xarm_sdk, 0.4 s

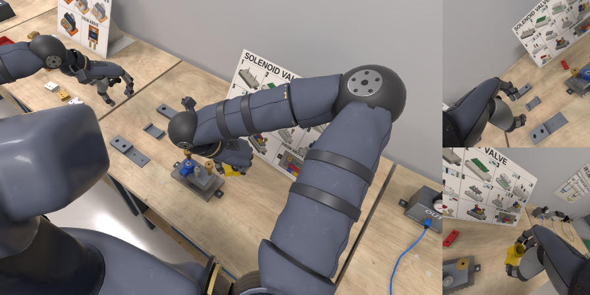R 412 -114 197, 1 2 -100, 46 -89 -1, 30, tips 14 15 124, 15 74 125, 6 45 62, -10 43 56, -22 42 50. L 543 254 250, 0 0 -100, -86 50 0, 38, tips 16 -20 124, 24 -73 125, 6 -74 125, -10 -40 66, -21 -39 60. Base. Camera 22 -191 799, 59 16 -79, 23 -97 -3
right.set_servo_cartesian([411.5, -114.1, 197.0, -179.2, -0.8, 27.5])
right.set_gripper_position(262)
right.move_thumb(14.3, 15.0, 124.1)
right.move_index(15.4, 73.9, 125.1)
right.move_middle(6.2, 45.2, 62.5)
right.move_ring(-10.1, 42.6, 55.9)
right.move_little(-22.0, 41.9, 50.5)
left.set_servo_cartesian([543.3, 254.5, 250.0, -180.0, -0.2, -120.2])
left.set_gripper_position(339)
left.move_thumb(15.7, -20.1, 123.9)
left.move_index(23.7, -73.1, 125.1)
left.move_middle(6.2, -73.8, 124.6)
left.move_ring(-10.0, -40.3, 66.0)
left.move_little(-21.0, -39.3, 59.5)
base.move(0.0, 0.0, 0.0)

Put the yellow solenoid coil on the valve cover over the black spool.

right.set_servo_cartesian([415.9, -96.1, 189.4, -179.2, -0.9, 33.5])
right.set_gripper_position(131)
right.move_thumb(15.2, 32.9, 121.2)
right.move_index(17.0, 57.0, 121.1)
right.move_middle(6.3, 44.9, 62.9)
right.move_ring(-10.6, 42.1, 56.6)
right.move_little(-21.5, 41.4, 50.7)
left.set_servo_cartesian([543.0, 254.3, 250.2, -180.0, -0.2, -120.2])
left.set_gripper_position(338)
left.move_thumb(15.5, -20.2, 123.9)
left.move_index(24.0, -73.3, 125.2)
left.move_middle(6.3, -73.9, 124.5)
left.move_ring(-10.0, -40.3, 65.5)
left.move_little(-20.7, -39.2, 59.4)
